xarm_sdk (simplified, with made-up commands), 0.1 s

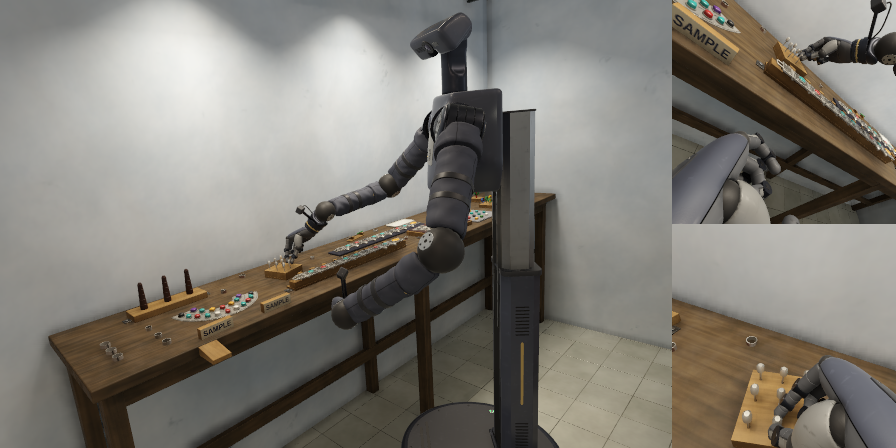R 630 -167 60, 27 40 -88, 81 -59 -3, 0, tips 15 35 124, 17 56 126, 6 44 70, -10 40 62, -21 40 55. L 356 121 12, -53 -81 -24, -85 49 22, 28, tips 16 -17 107, 17 -77 108, 6 -44 74, -10 -40 66, -21 -39 60. Base. Camera 229 1330 521, 14 -97 -22, -99 -13 -9
right.set_servo_cartesian([629.9, -166.9, 60.1, -178.4, -28.6, 53.0])
right.set_gripper_position(0)
right.move_thumb(14.6, 35.4, 124.0)
right.move_index(16.5, 56.0, 125.6)
right.move_middle(6.0, 43.7, 69.8)
right.move_ring(-9.8, 40.2, 61.6)
right.move_little(-20.8, 39.5, 55.4)
left.set_servo_cartesian([356.3, 121.0, 12.3, 137.8, -71.1, -79.2])
left.set_gripper_position(251)
left.move_thumb(16.1, -16.8, 106.6)
left.move_index(16.6, -76.7, 108.1)
left.move_middle(6.3, -43.5, 74.0)
left.move_ring(-9.9, -40.4, 66.0)
left.move_little(-21.2, -38.9, 59.8)
base.move(0.0, 0.0, 0.0)

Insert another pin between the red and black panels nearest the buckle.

right.set_servo_cartesian([630.1, -166.8, 71.0, -178.4, -28.7, 53.0])
right.move_thumb(16.1, 47.3, 120.3)
right.move_index(18.5, 44.0, 120.5)
right.move_middle(6.0, 43.7, 66.8)
right.move_ring(-9.9, 40.2, 58.6)
right.move_little(-20.8, 39.5, 53.4)
left.set_servo_cartesian([356.3, 120.9, 12.3, 137.8, -71.1, -79.2])
left.set_gripper_position(250)
left.move_thumb(16.0, -16.5, 106.5)
left.move_index(16.6, -76.8, 108.1)
left.move_middle(6.3, -44.0, 74.3)
left.move_little(-20.9, -38.9, 60.0)
